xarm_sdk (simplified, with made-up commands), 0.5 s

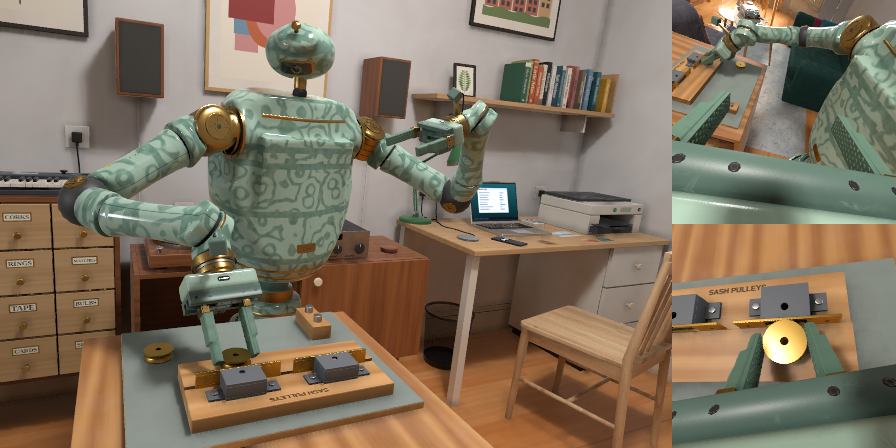R 549 -413 64, 69 -8 -72, -11 -99 1, 44. L 378 90 359, -24 -91 -33, -97 21 10, 110. Camera 1118 -725 403, -74 63 -21, 63 77 8
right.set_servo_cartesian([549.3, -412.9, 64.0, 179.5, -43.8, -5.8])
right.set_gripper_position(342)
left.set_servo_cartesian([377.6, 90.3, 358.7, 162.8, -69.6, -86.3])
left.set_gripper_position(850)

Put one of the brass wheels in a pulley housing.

right.set_servo_cartesian([548.5, -412.8, 51.9, 179.6, -43.8, -5.9])
right.set_gripper_position(466)
left.set_servo_cartesian([377.4, 90.3, 358.7, 162.9, -69.6, -86.4])
